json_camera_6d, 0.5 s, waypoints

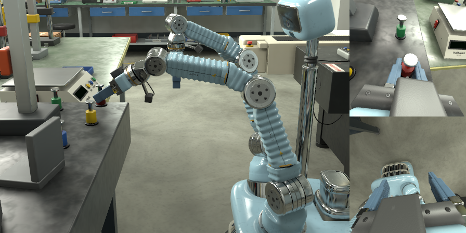R 8 -135 1657, 1 95 33, 3 -33 94, 94. L -238 -65 1359, -82 45 34, 20 -32 92, 29. Camera 423, -1 -95 -33
{"right": {"position": [0.008, -0.135, 1.657], "rotation": [-0.999, 0.002, 0.035, 0.032, -0.326, 0.945], "gripper": 0.094}, "left": {"position": [-0.238, -0.065, 1.359], "rotation": [-0.529, -0.830, -0.176, 0.200, -0.323, 0.925], "gripper": 0.029}}

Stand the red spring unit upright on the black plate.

{"right": {"position": [0.008, -0.135, 1.657], "rotation": [-0.999, 0.001, 0.034, 0.032, -0.327, 0.945], "gripper": 0.094}, "left": {"position": [-0.238, -0.054, 1.363], "rotation": [-0.528, -0.829, -0.183, 0.200, -0.331, 0.922], "gripper": 0.000}}
